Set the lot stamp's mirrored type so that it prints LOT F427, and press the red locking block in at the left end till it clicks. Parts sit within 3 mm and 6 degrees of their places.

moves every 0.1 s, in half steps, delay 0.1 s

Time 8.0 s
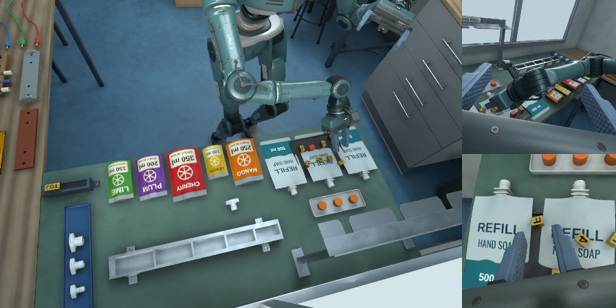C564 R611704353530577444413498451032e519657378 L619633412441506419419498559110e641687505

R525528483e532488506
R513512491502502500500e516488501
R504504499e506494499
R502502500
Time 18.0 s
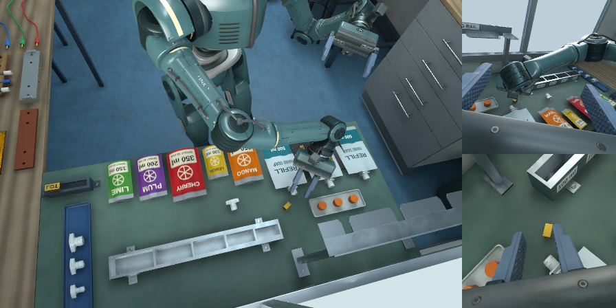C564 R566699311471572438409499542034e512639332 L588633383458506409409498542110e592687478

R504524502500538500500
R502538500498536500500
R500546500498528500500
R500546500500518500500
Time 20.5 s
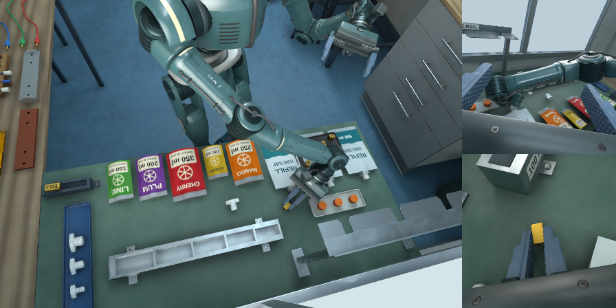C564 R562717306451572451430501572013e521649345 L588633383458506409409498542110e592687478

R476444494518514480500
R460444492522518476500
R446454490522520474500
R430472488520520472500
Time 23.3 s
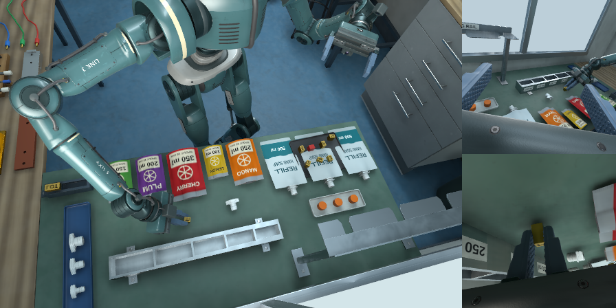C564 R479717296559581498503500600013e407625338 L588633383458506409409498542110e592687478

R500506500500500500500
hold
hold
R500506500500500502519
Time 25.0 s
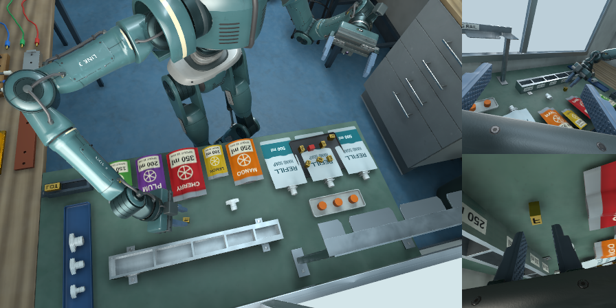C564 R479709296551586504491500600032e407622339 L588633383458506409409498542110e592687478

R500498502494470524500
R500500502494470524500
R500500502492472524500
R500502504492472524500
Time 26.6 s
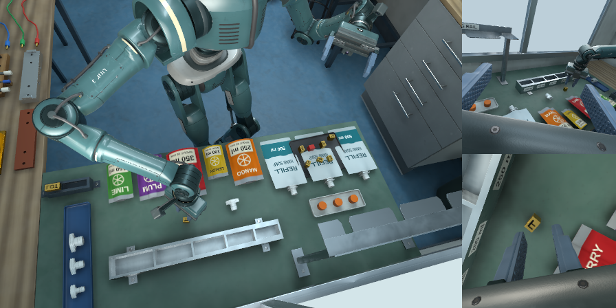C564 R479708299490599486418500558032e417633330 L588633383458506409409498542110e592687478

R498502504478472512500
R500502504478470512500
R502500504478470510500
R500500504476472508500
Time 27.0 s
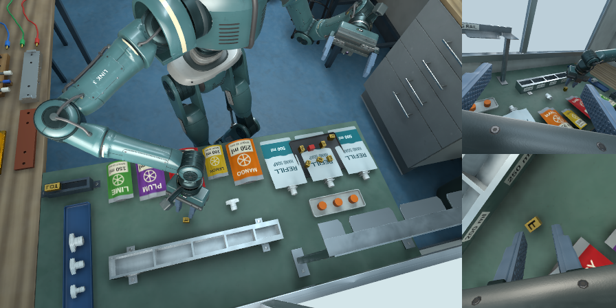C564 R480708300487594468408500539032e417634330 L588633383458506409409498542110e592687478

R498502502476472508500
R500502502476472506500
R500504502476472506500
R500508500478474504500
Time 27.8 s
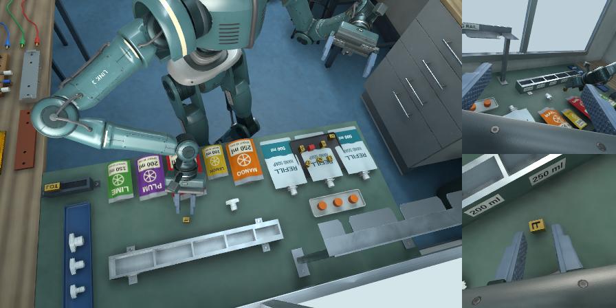C564 R480711301498579439400500503032e414634333 L588633383458506409409498542110e592687478

hold
hold
hold
R500502496
R502506492502500500500
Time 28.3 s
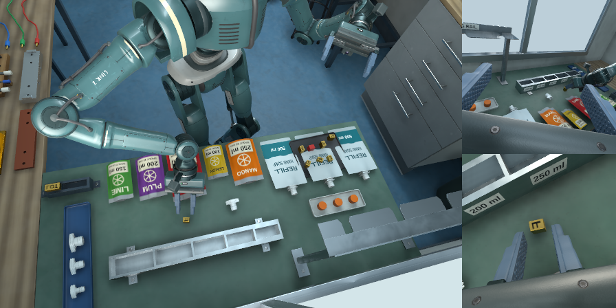C564 R480711301499579438400500502032e414634333 L588633383458506409409498542110e592687478

R504514486
R504518482502498500500
R502518484
R500516486
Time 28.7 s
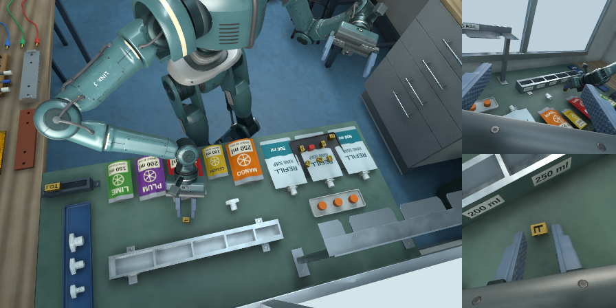C564 R480714298499579439400500501032e415635332 L588633383458506409409498542110e592687478

R498512490
R500508494
hold
hold
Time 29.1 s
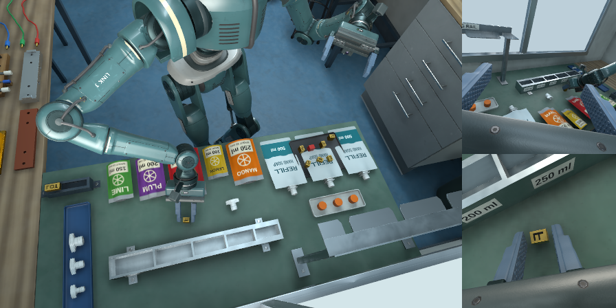C564 R480716296499579439400500501032e416636332 L588633383458506409409498542110e592687478

R500500502500500500468
hold
hold
hold
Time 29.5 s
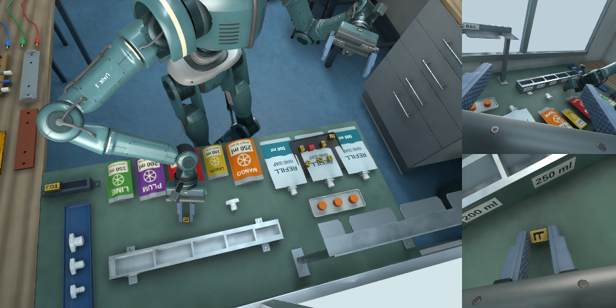C564 R480716296499579439400500501020e416636332 L588633383458506409409498542110e592687478

hold
hold
R498492500
R496480500500502500500
R484458502500508500500
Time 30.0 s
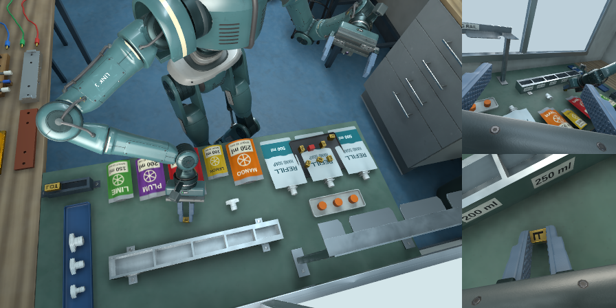C564 R480715296499580439400500501019e415636332 L588633383458506409409498542110e592687478

R468440504500514500500
R444434508500524500500
R422440511500532500500
R412460515500536500500
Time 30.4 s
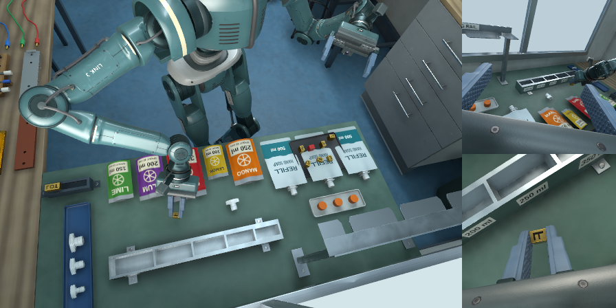C564 R472704297491580440401500514019e410629335 L588633383458506409409498542110e592687478

R408480517500538500500
R406492517500540502500
R406496519500540500500
R406498521500540500500
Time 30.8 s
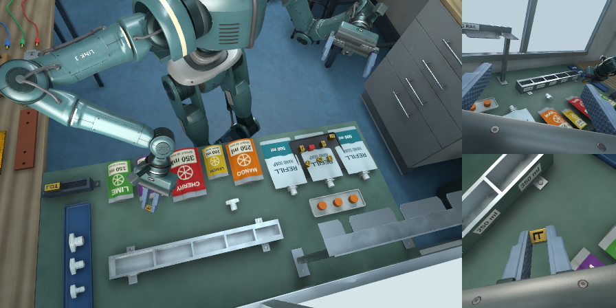C564 R452699301475579445409499541019e404618342 L588633383458506409409498542110e592687478

R406500521500540500500
R406500521500540500500e482468536
R404502523500540500500
R406502525500538498500
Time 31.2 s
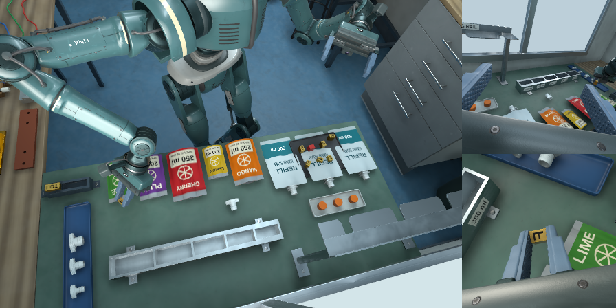C564 R432699306460579454425500566019e399610350 L588633383458506409409498542110e592687478

R404504527500538498500
R406504527500540500500
R406506529498540500500
R404508529498540500500
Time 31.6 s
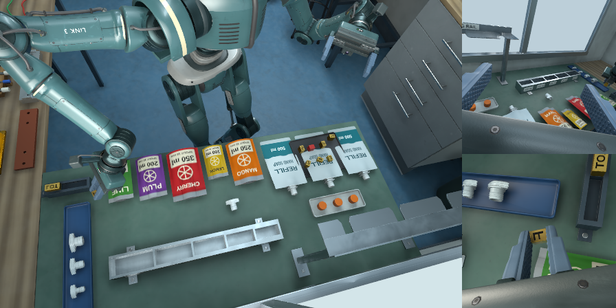C564 R412699311449579467446501584019e397603357 L588633383458506409409498542110e592687478

R406508529498538498500
R416508527498534498500
R430508523498528500500
R454506516498520500500
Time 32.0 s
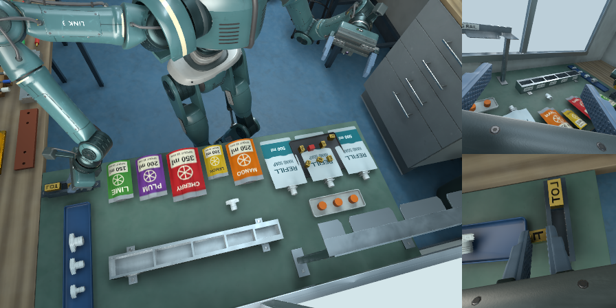C564 R394701318443579480470503595019e396598363 L588633383458506409409498542110e592687478

R476504510
R492500504500504500500
hold
hold
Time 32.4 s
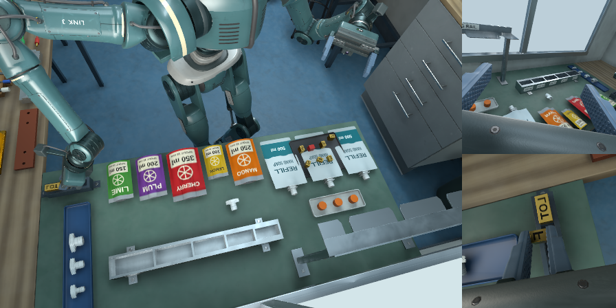C564 R389702319441579484477503597019e396598364 L588633383458506409409498542110e592687478

hold
R498498502496500500500
R494498506492500500500
R486498510484500500500
R482502512482500498500e492496528
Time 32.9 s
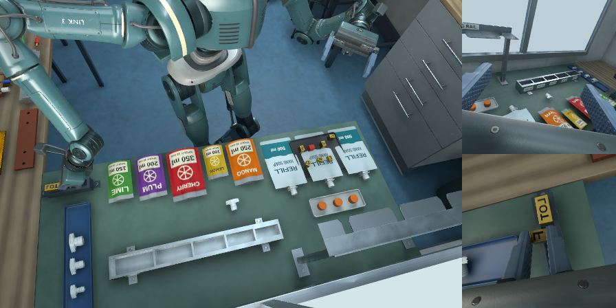C564 R388701320441579482477506597019e395597365 L588633383458506409409498542110e592687478

R486508510486500498500
R494514506
R500514500498500500500
R500510500
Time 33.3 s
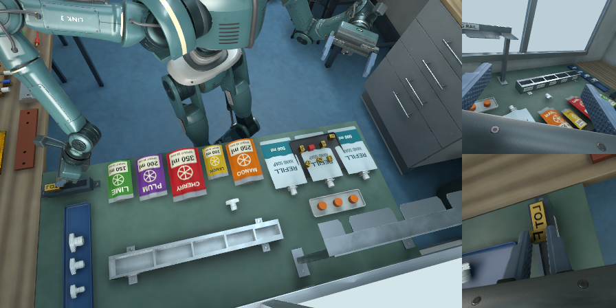C564 R386703322442577474478515596019e394597368 L588633383458506409409498542110e592687478

hold
R500500500
hold
hold
R498502500
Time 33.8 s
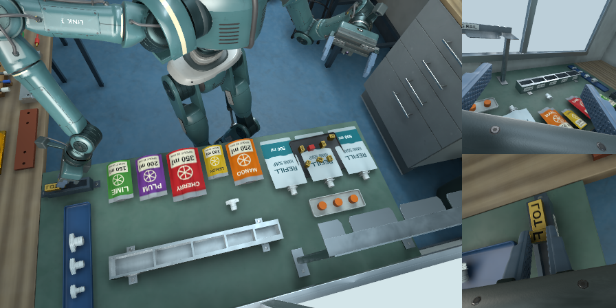C564 R386704322442577474478516596019e394598367 L588633383458506409409498542110e592687478

R496506500
R496508500
R496508500
R498506500
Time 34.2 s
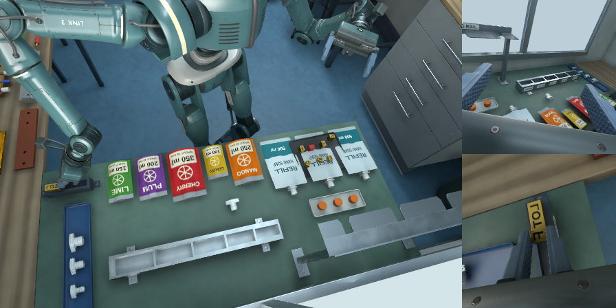C564 R385705322442577474478516596019e394599367 L588633383458506409409498542110e592687478

R500506502
R500504502502500500500
R500504500506500500500
R500506498512500502500
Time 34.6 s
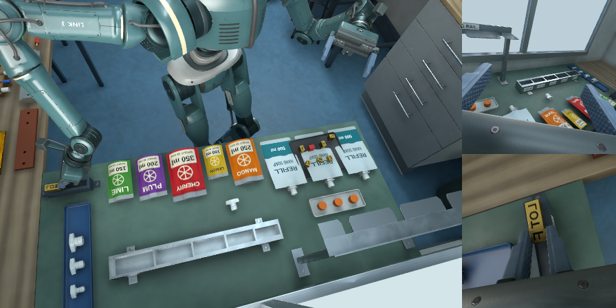C564 R385707322442578475478515596019e394599366 L588633383458506409409498542110e592687478

R500508496518500504500
R498510496520502504500
R498510496516500504500
R498508498510500502500
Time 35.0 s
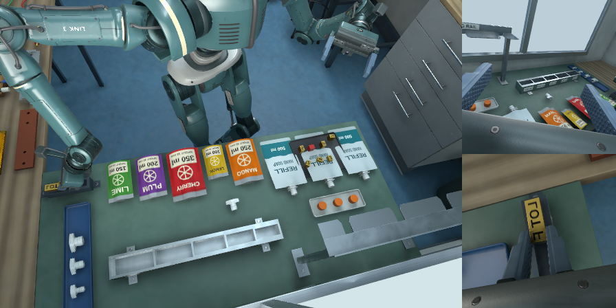C564 R384708321440579485478502598019e395601362 L588633383458506409409498542110e592687478

R498506498
hold
hold
hold
R498500500500500502513
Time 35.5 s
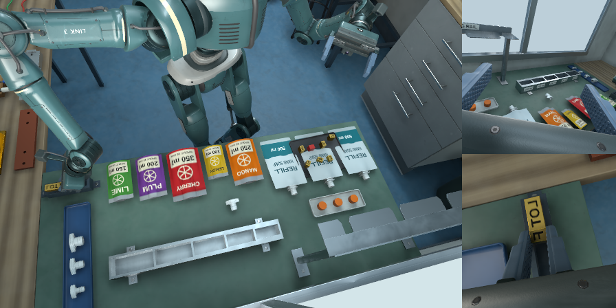C564 R384709321440579487478499598019e396602360 L588633383458506409409498542110e592687478

hold
R500500500500500500500
hold
hold
R502496500
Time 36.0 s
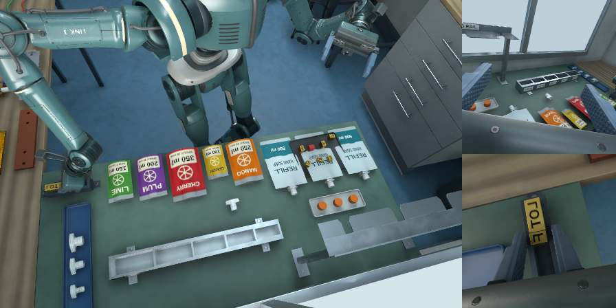C564 R384709321439578487478499598032e396602360 L588633383458506409409498542110e592687478

R504484498
R510468498500498500500
R528462490500492500500
R550468478500482500500
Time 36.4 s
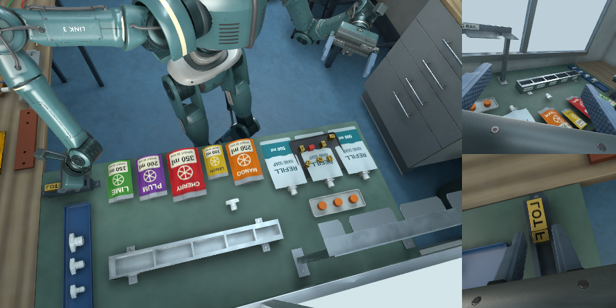C564 R385706320440579487477499597032e396600362 L588633383458506409409498542110e592687478

R574478465500474500500
R592486457500466500500
R602490457500462500500
R604492457500460500500
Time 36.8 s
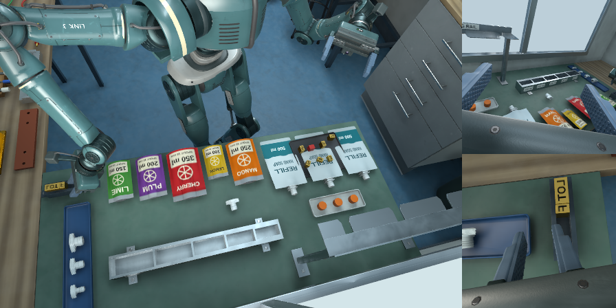C564 R400701314443579477461499592032e396601360 L588633383458506409409498542110e592687478

R602494461500460500500
R600494463500460500500
R596494467500460500500
R596496471500460500500
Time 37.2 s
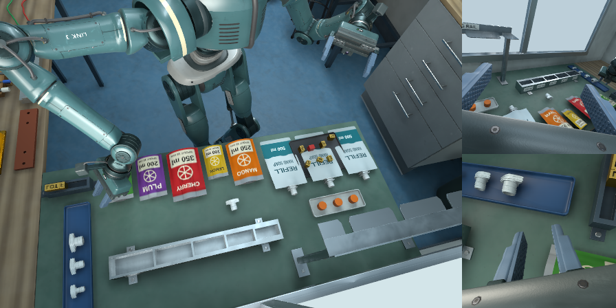C564 R421700305452579462436498577032e398607353 L588633383458506409409498542110e592687478

R596496475500460500500
R592496477498460500500
R588496479498460500500
R588496483500460500500
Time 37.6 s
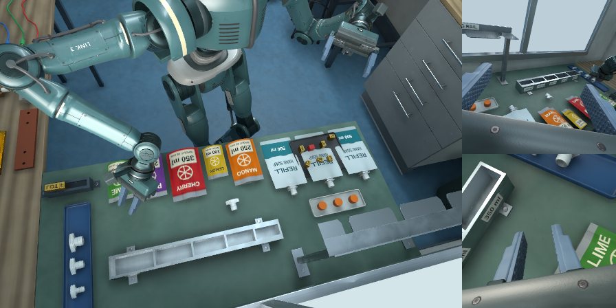C564 R441699300465579449416498555032e401614346 L588633383458506409409498542110e592687478

R588496485500460500500
R586496487500460498500
R584496489500460498500
R582498493500460500500
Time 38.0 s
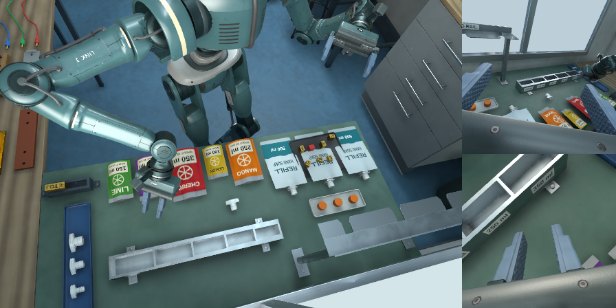C564 R460698296482579442404499528032e405620341 L588633383458506409409498542110e592687478

R582498495500460500500
R580498497500460500500
R576498499500460500500
R576498501500460500500
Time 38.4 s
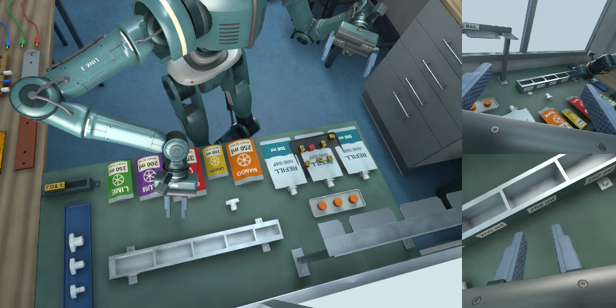C564 R477698295499579439400499499032e409625337 L588633383458506409409498542110e592687478

R574498503500460500500
R574500505500460500500
R574500507500460500500
R572500509500460500500
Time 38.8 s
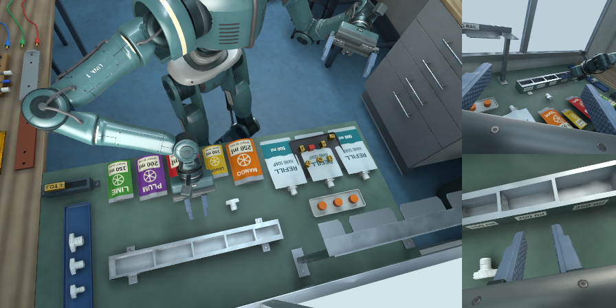C564 R493698295517579442405499470032e413630333 L588633383458506409409498542110e592687478

R570500511500460498500e522510484
R570500513500460498500
R568498512500460500500
R566502514500460500500
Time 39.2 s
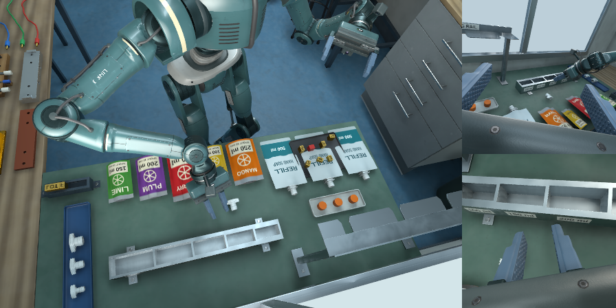C564 R508698297534579449417499444032e418633330 L588633383458506409409498542110e592687478

R566500516500460500500
R564500518500460500500
R564500518500460500500
R564502520500460500500
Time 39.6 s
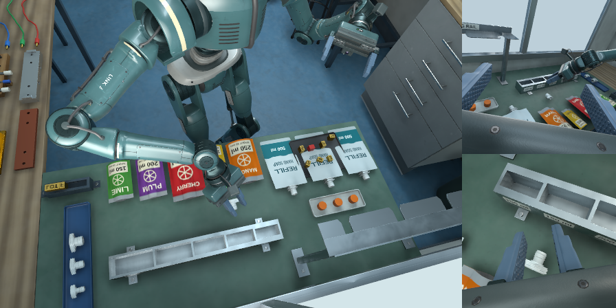C564 R521698300547579461437499422032e423637326 L588633383458506409409498542110e592687478

R562502522500460500500
R562502524500460500500
R560502524500460500500
R558502524500460500500
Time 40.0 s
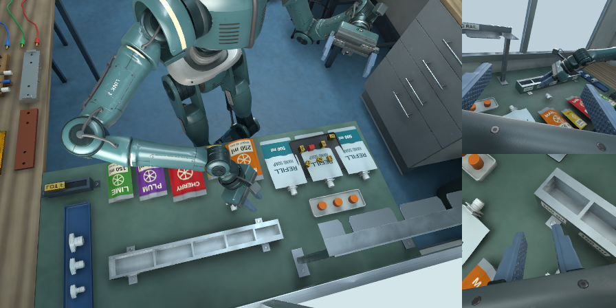C564 R535699305556579476462500408032e431640323 L588633383458506409409498542110e592687478

R558502526500460500500e546502482
R558502528498460500500
R556502528498460500500
R554504530500460500500
